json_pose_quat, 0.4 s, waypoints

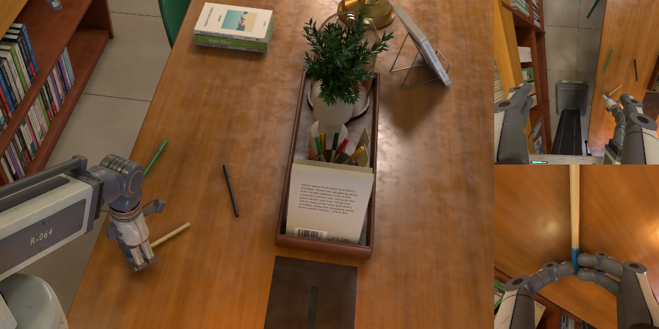R 391 -278 4, -7 1 -100, -64 -77 4, 3, tips 0 -12 129, 12 9 130, -12 8 130. L 627 -47 446, 0 0 -100, 0 -100 0, 126, tips 0 75 145, 12 -74 147, -12 -74 147. Camera -270 -619 1101, 65 10 -75, 16 -99 1
{"right": {"position": [0.391, -0.278, 0.004], "rotation": [0.007, 0.940, -0.338, -0.037], "gripper": 0.003, "thumb": [0.000, -0.012, 0.129], "index": [0.012, 0.009, 0.130], "middle": [-0.012, 0.008, 0.130]}, "left": {"position": [0.627, -0.047, 0.446], "rotation": [0.001, -1.000, 0.000, 0.001], "gripper": 0.126, "thumb": [0.000, 0.075, 0.145], "index": [0.012, -0.074, 0.147], "middle": [-0.012, -0.074, 0.147]}}

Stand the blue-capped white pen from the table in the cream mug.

{"right": {"position": [0.422, -0.314, 0.058], "rotation": [0.096, 0.961, -0.222, -0.136], "gripper": 0.000, "thumb": [0.000, -0.003, 0.124], "index": [0.012, 0.003, 0.127], "middle": [-0.012, -0.001, 0.126]}}
